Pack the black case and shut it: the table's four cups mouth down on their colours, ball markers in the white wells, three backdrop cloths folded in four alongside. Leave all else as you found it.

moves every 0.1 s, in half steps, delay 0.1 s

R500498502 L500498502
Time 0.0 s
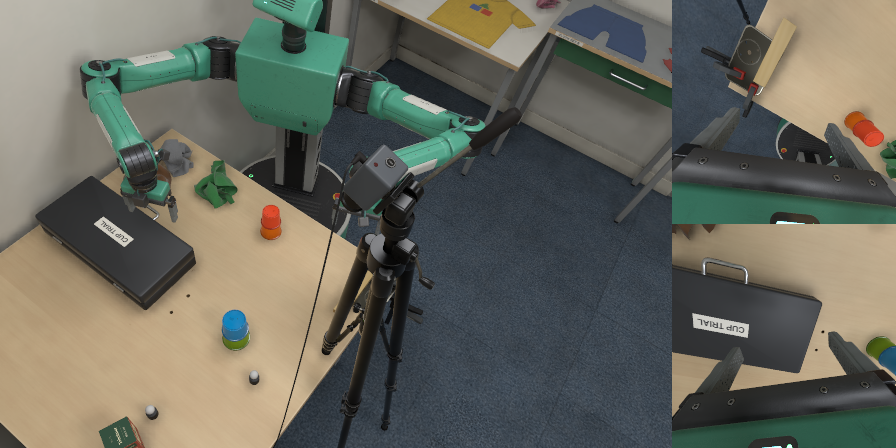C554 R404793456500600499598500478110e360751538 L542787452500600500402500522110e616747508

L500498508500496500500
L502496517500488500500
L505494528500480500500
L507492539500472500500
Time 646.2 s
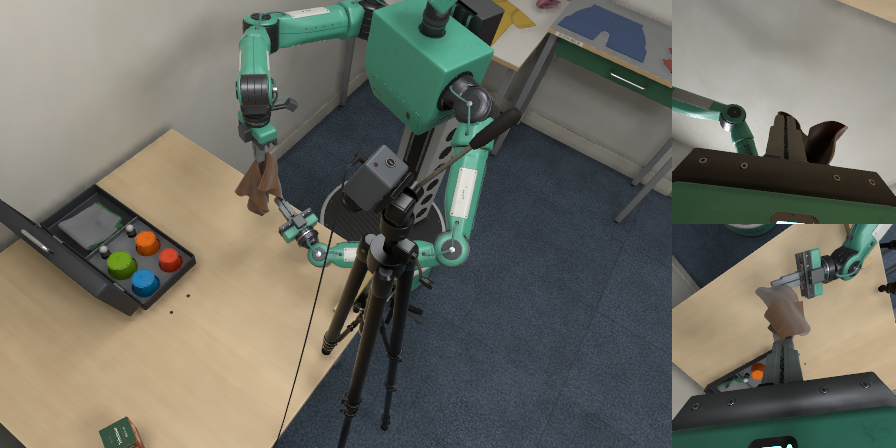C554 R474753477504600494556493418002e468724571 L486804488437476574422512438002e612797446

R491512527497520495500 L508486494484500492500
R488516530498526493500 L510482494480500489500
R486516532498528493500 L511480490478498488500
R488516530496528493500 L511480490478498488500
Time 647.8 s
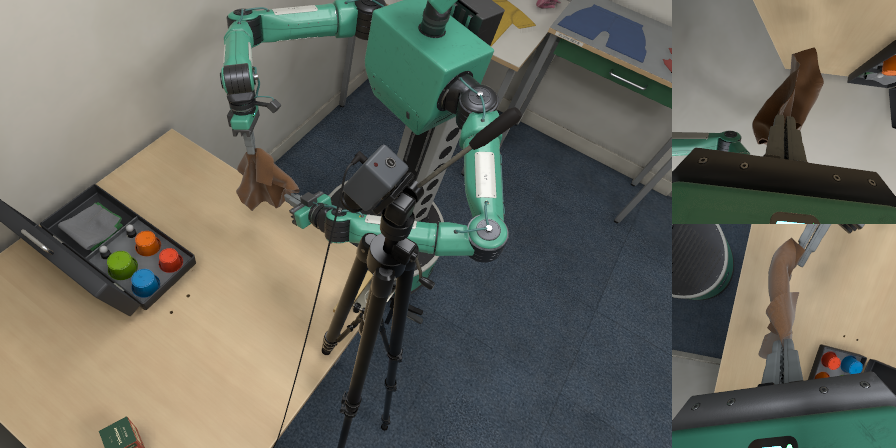C554 R467769498517595475481478404002e453742601 L494789478439541568426499433002e620751427

R506522518492524484500 L510466492481502485500
R506522518492522484500 L510466494482502483500
R504522517491524485500 L510466494482502483500
R504520517491524485500 L510466492482502483500
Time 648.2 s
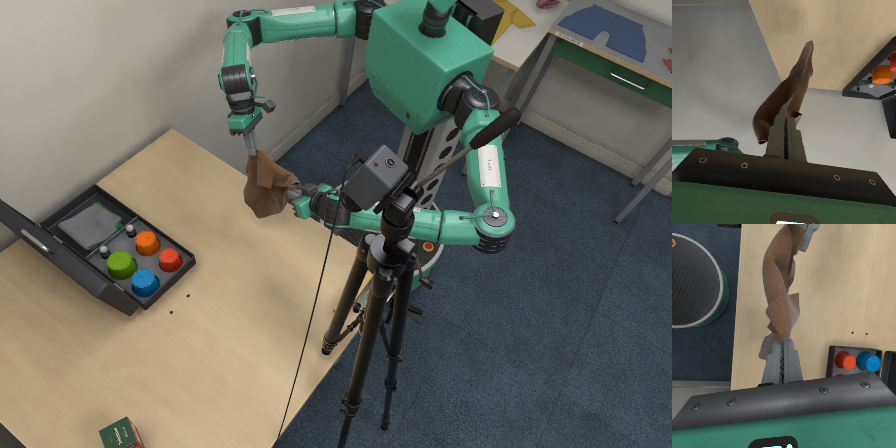C554 R468774501522591466463476410002e452748609 L496782476445556562425499434002e618739426

R506522518492524484500 L510466492481502485500
R504520517494524484500 L510466492481502485500
R504522516494524484500 L512466495481502485500
R504522516491522485510 L512466493484502483500e480450507
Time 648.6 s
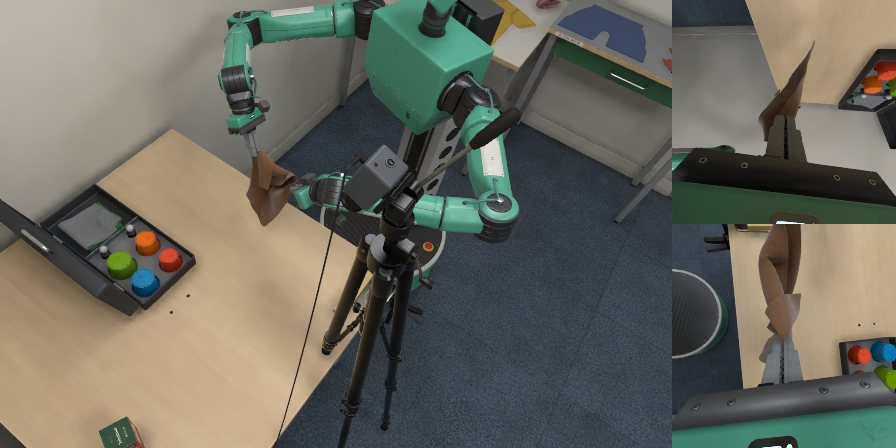C554 R469778504526587458445477420002e452754617 L498776474453570554424499435002e616728427

R504522516491518485506 L510464494484502483500
R505520514492514484500 L507464496481502485500
R505520512490512483507 L507466496479502484500
R503518511490512483514 L505470495481502485500
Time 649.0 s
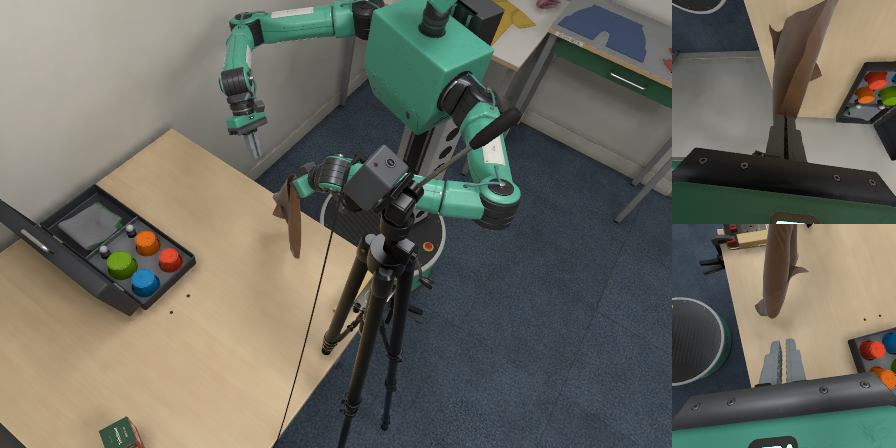C554 R470783506530580449434479428013e453761625 L500769472462581544423499436002e613718429

R503520511490512483500 L504474499481502485500
R506520510490512483506 L504476501481502485500
R506520510490512483500 L504476501481504485500
R506522508488512481500 L502476500481504485500
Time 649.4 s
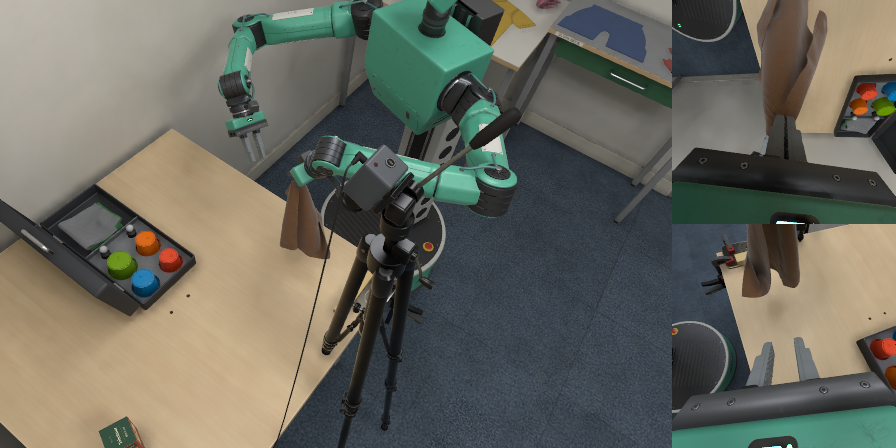C554 R470788508535573441425483436027e454767632 L501764472472590534422499437002e607710432

R509526506486510480500 L502476500481504485500
R511532505485508478500 L501476502481504487500e466458522
R514534501483506477500 L501474502481504487500
R514534501481506477500 L501474502481502485500
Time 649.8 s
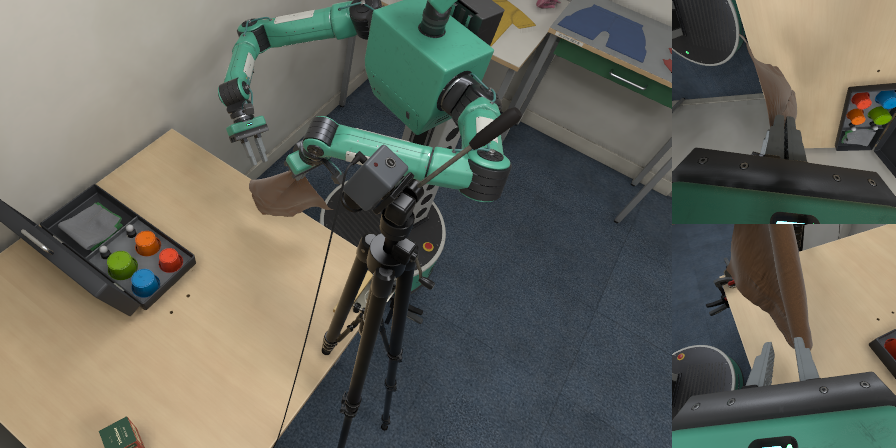C554 R472794509541560431419489442027e458776638 L501759472482596522420499440002e601702436

R514534501481506477500 L502474500481502485500
R514534501481506477500 L502476500479504484500
R515534500483504479500 L504476501481504485500
R515532500483504479500 L502474500481504487500
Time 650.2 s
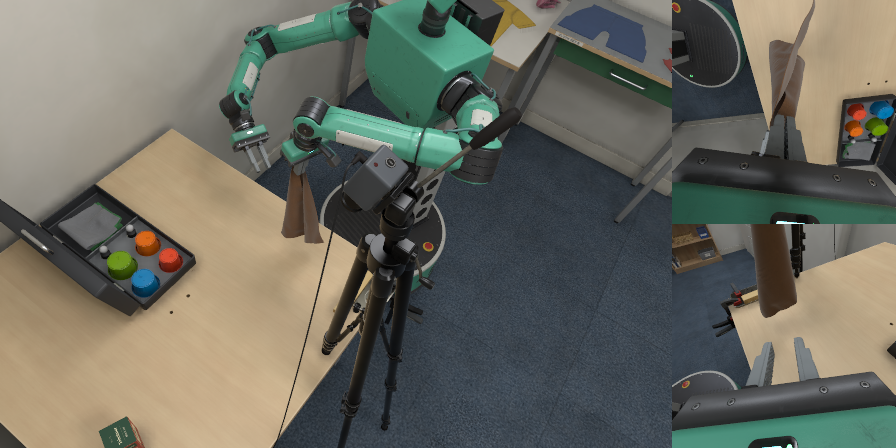C554 R474802509547543423416495446027e464787643 L501754472493599508419500441002e594695441

R512528501486504482500 L502478500484502490500
R510520500489504485500 L501484502488502491500
L502490500
hold
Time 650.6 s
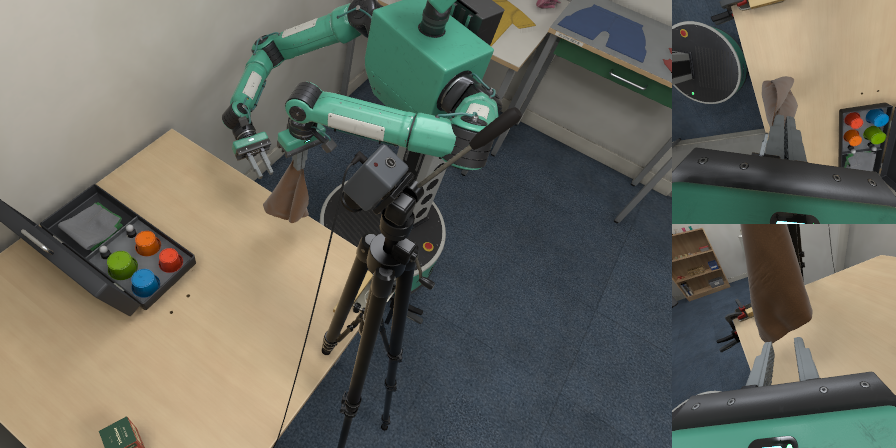C554 R476807509549531419414500448027e469794644 L500751472500600499418500442002e590691445

R502498500
hold
hold
R502498500498500500500
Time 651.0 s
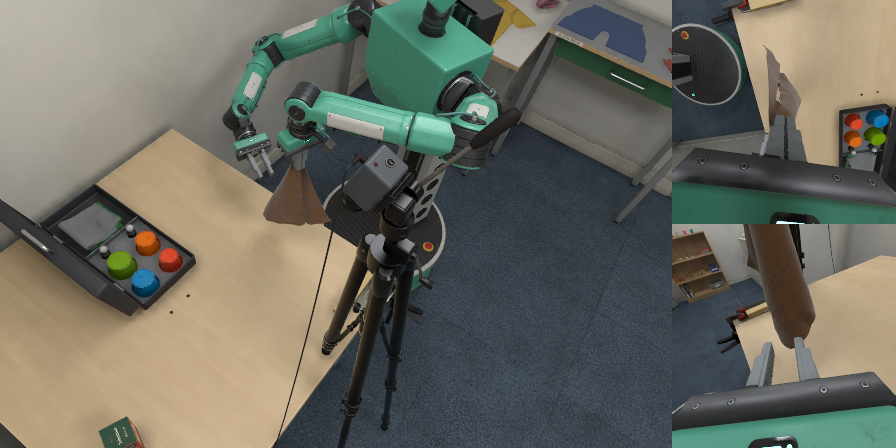C554 R476806509549532419414500448027e469794645 L501751472500600500418500442002e590691445

L504500501
R502498500 L504500499
hold
hold
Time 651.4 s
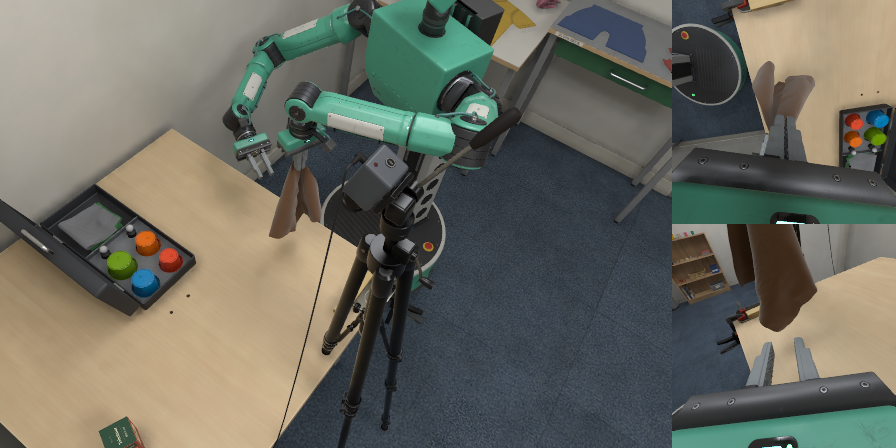C554 R476806509549531419414500448027e469794645 L501751472500600500418500442002e590691445

hold
hold
hold
hold
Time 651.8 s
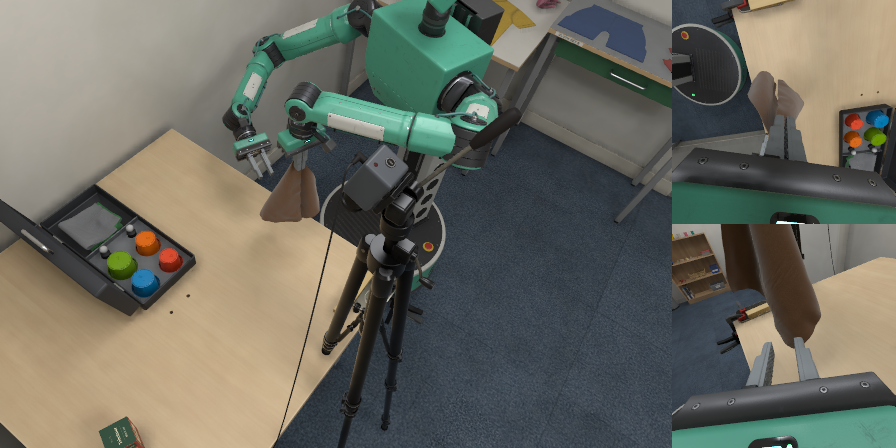C554 R476806509549531419414500448027e469794645 L501751472500600500418500442002e590691445

hold
hold
hold
hold
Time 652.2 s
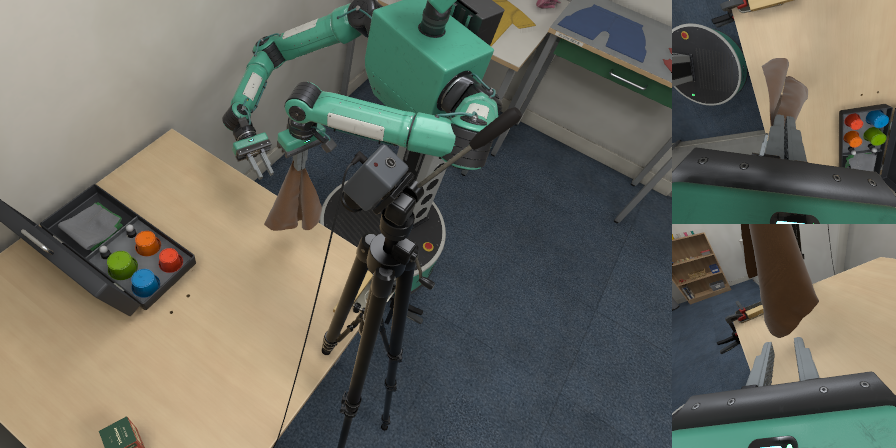C554 R476806509549531419414500448027e469794645 L501751472500600500418500442002e590691445

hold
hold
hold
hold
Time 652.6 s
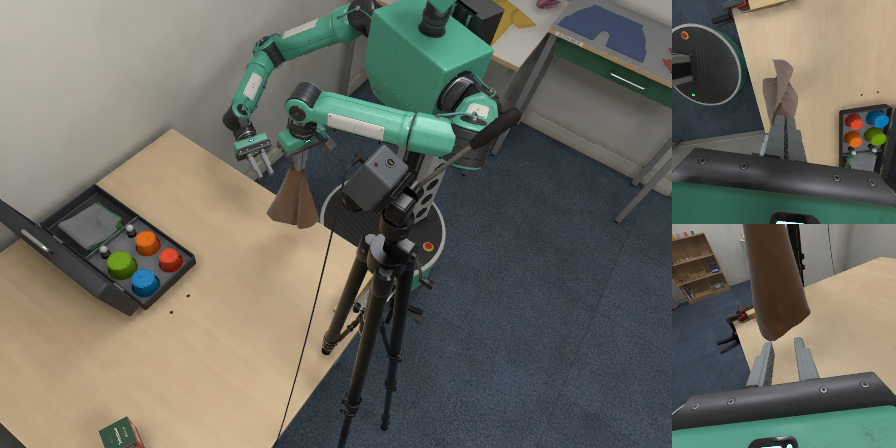C554 R476806509549531419414500448027e469794645 L501751472500600500418500442002e590691445

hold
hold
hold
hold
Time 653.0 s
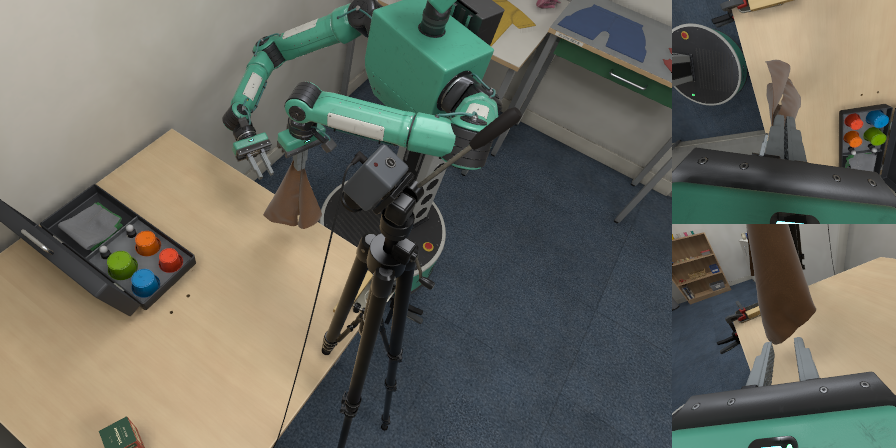C554 R476806509549531419414500448027e469794645 L501751472500600500418500442002e590691445

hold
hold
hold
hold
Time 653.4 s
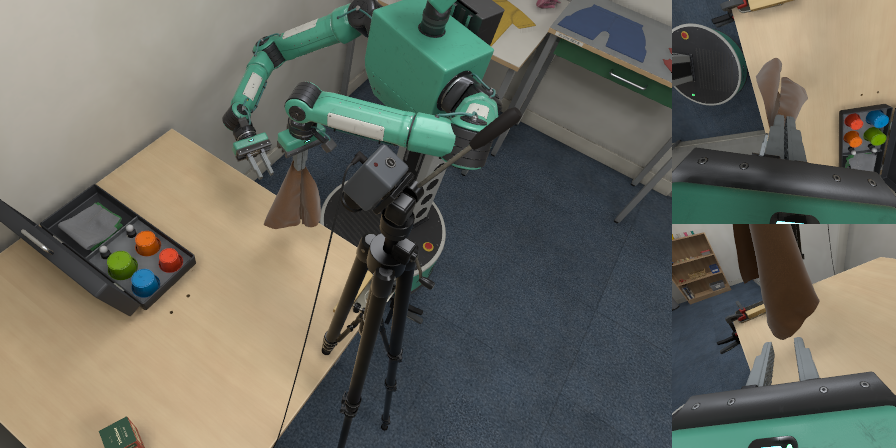C554 R476806509549531419414500448027e469794645 L501751472500600500418500442002e590691445

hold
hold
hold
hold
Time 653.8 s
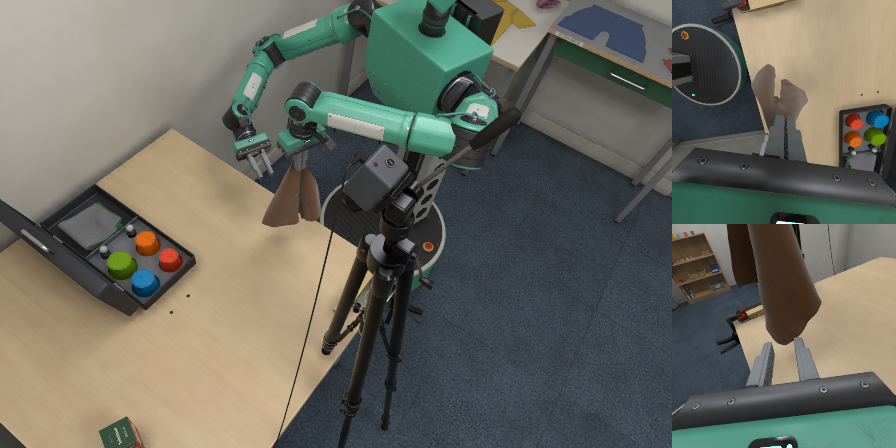C554 R476806509549531419414500448027e469794645 L501751472500600500418500442002e590691445

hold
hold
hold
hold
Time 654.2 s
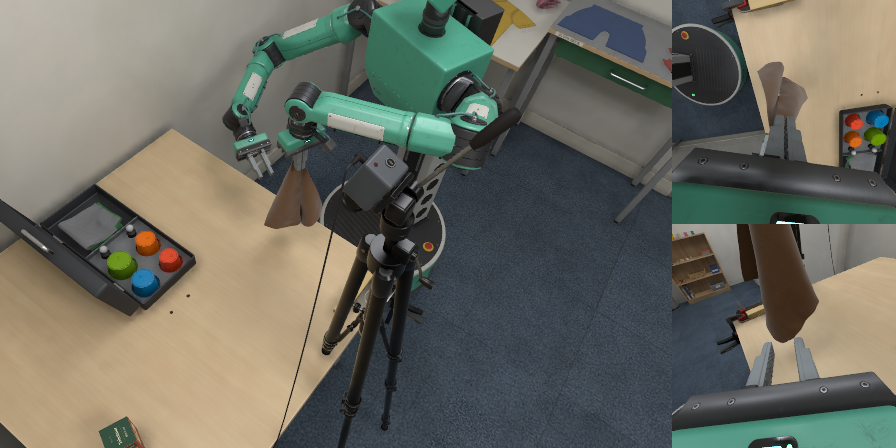C554 R476806509549531419414500448027e469794645 L501751472500600500418500442002e590691445

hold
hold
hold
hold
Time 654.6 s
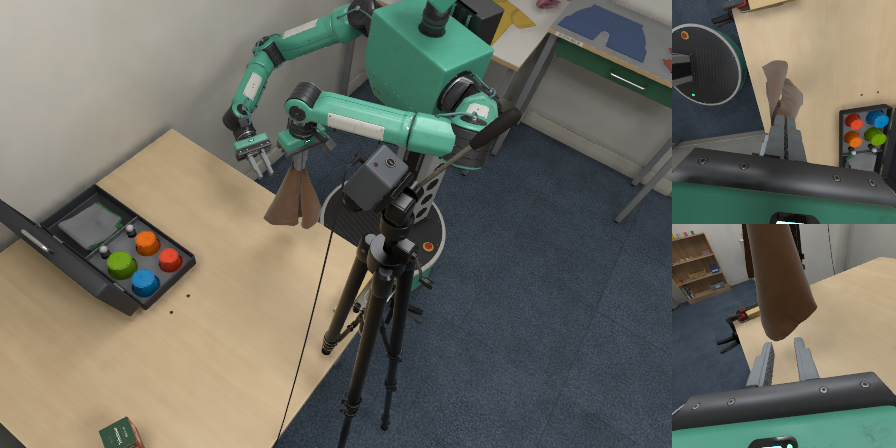C554 R476806509549531419414500448027e469794645 L501751472500600500418500442002e590691445

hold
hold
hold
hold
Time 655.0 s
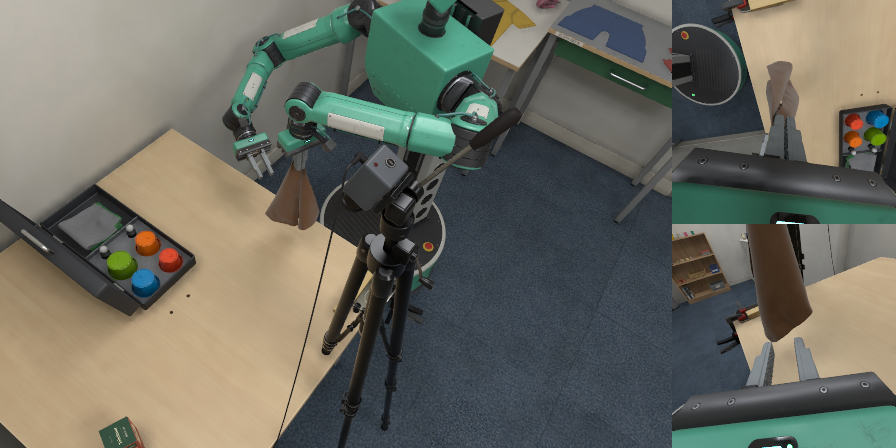C554 R476806509549531419414500448027e469794645 L501751472500600500418500442002e590691445

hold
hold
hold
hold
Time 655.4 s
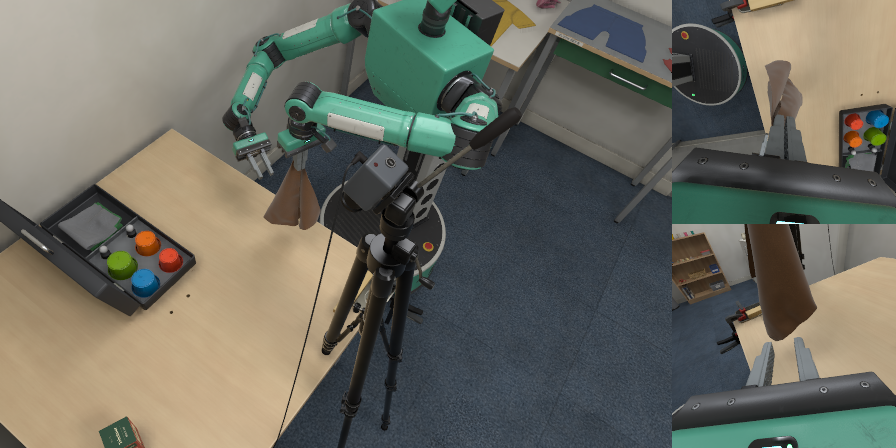C554 R476806509549531419414500448027e469794645 L501751472500600500418500442002e590691445

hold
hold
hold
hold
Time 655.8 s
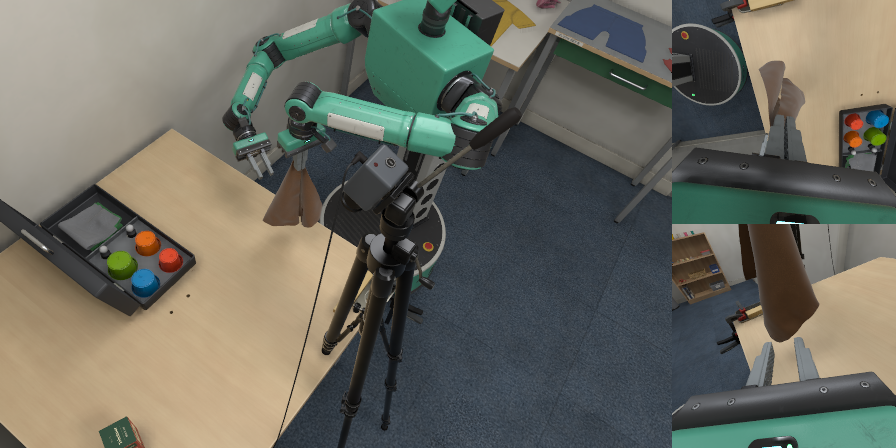C554 R476806509549531419414500448027e469794645 L501751472500600500418500442002e590691445

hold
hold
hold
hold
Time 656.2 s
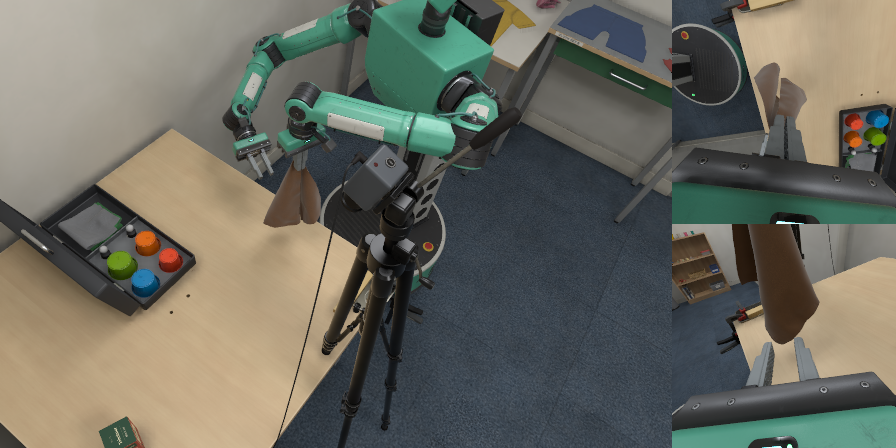C554 R476806509549531419414500448027e469794645 L501751472500600500418500442002e590691445

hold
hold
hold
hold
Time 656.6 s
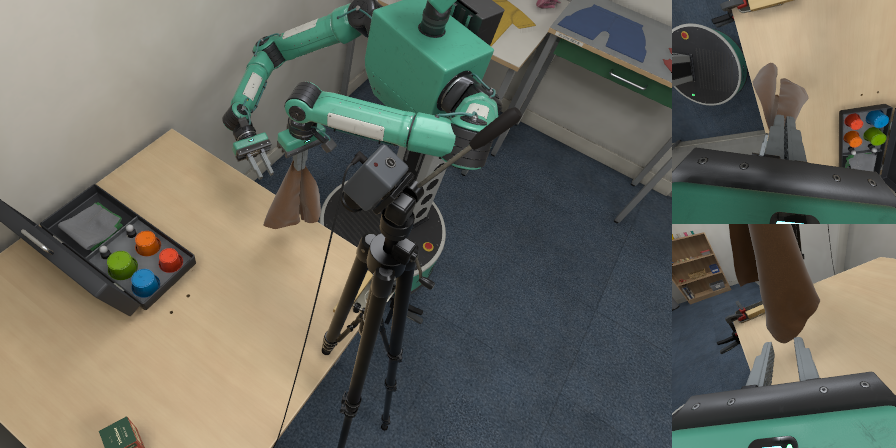C554 R476806509549531419414500448027e469794645 L501751472500600500418500442002e590691445

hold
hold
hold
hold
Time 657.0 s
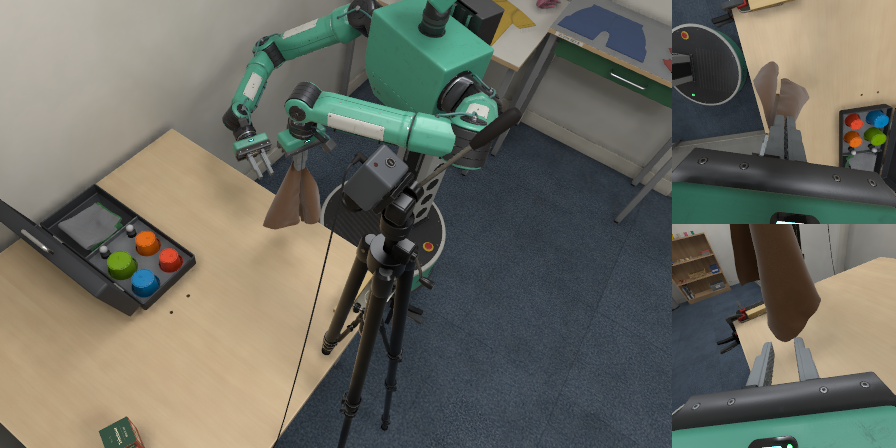C554 R476806509549531419414500448027e469794645 L501751472500600500418500442002e590691445

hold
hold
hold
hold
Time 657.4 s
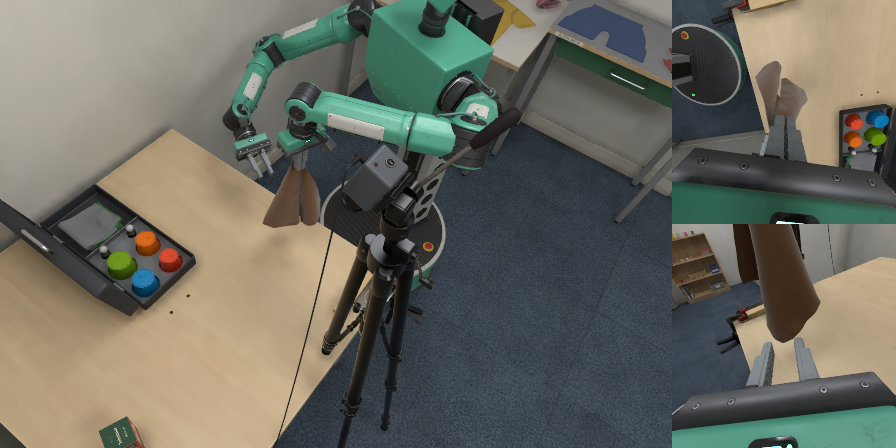C554 R476806509549531419414500448027e469794645 L501751472500600500418500442002e590691445

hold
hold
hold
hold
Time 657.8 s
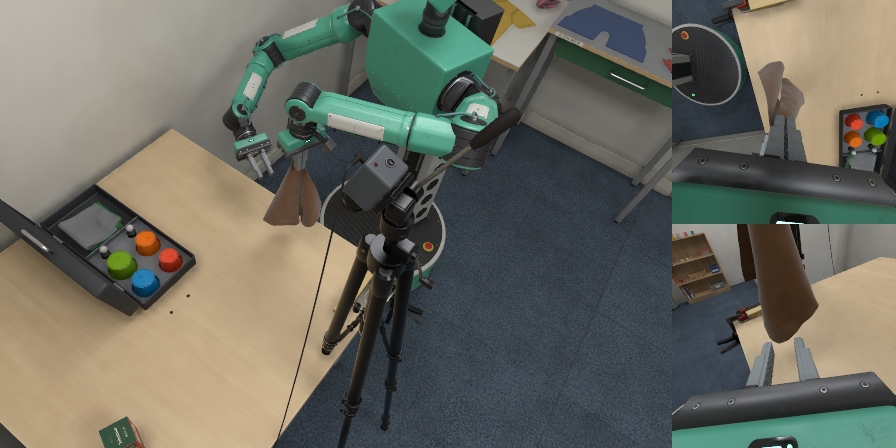C554 R476806509549531419414500448027e469794645 L501751472500600500418500442002e590691445

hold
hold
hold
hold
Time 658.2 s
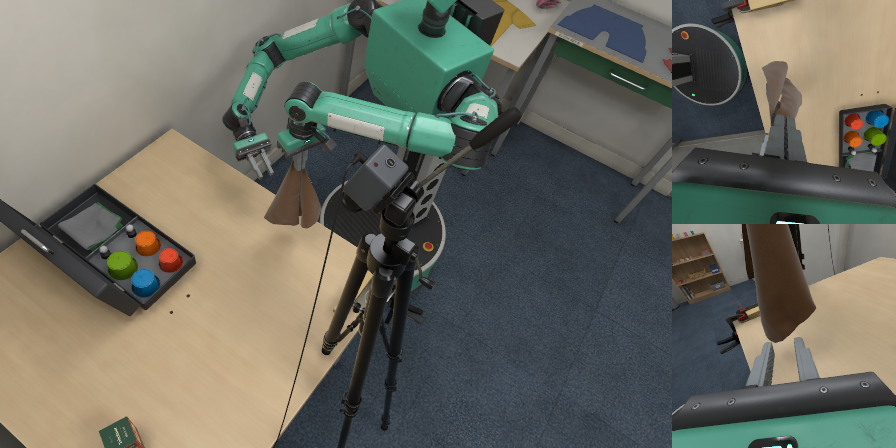C554 R476806509549531419414500448027e469794645 L501751472500600500418500442002e590691445

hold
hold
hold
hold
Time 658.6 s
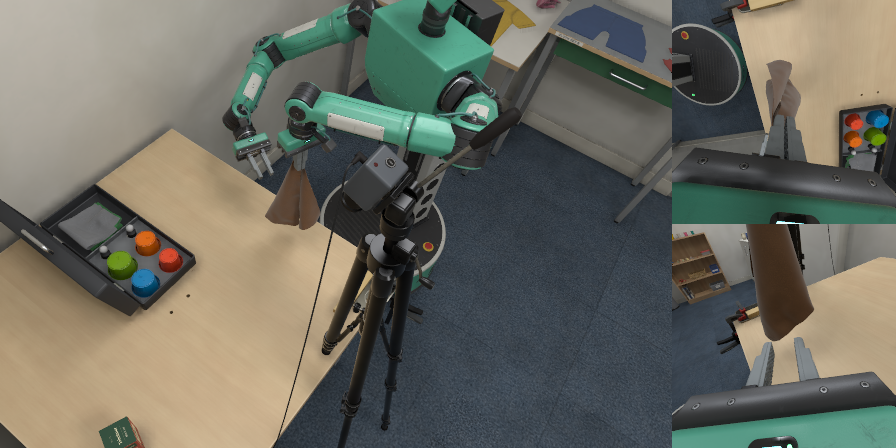C554 R476806509549531419414500448027e469794645 L501751472500600500418500442002e590691445

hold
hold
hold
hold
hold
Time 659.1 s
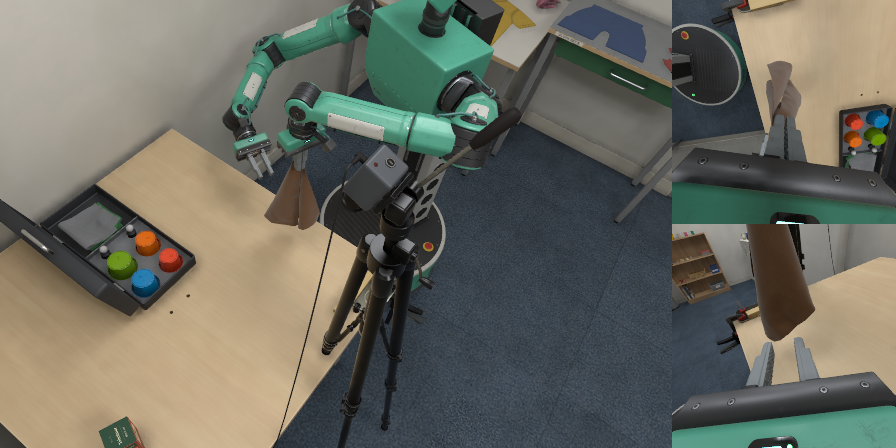C554 R476806509549531419414500448027e469794645 L501751472500600500418500442002e590691445

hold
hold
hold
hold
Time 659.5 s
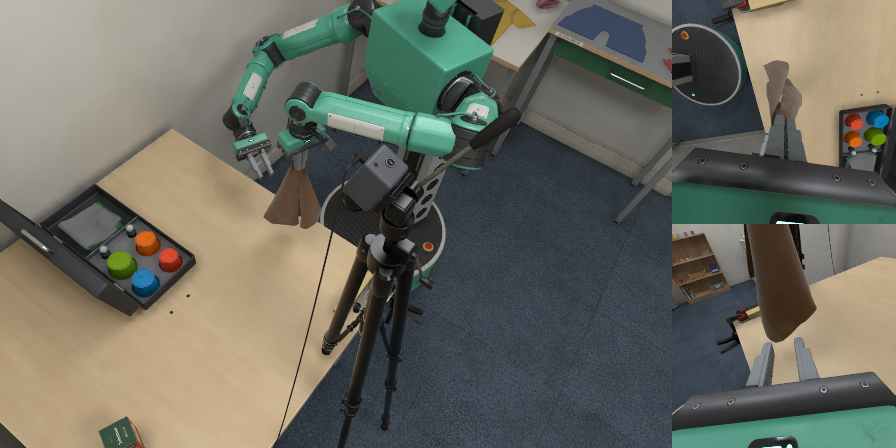C554 R476806509549531419414500448027e469794645 L501751472500600500418500442002e590691445

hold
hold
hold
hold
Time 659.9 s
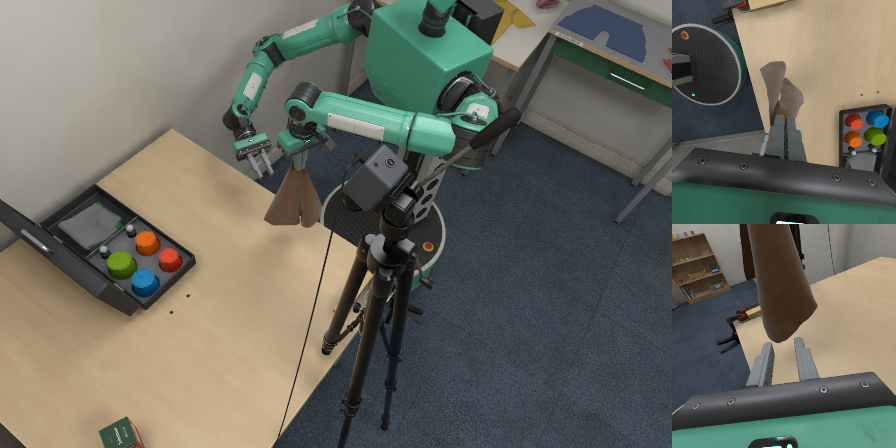C554 R476806509549531419414500448027e469794645 L501751472500600500418500442002e590691445

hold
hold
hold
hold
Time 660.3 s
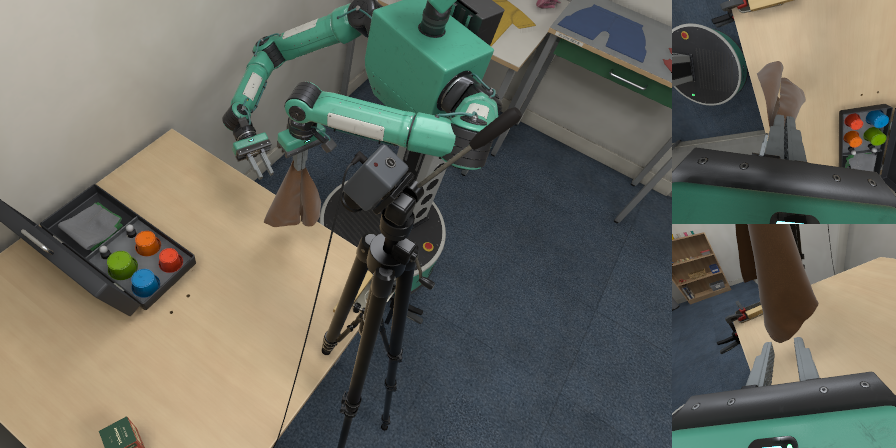C554 R476806509549531419414500448027e469794645 L501751472500600500418500442002e590691445

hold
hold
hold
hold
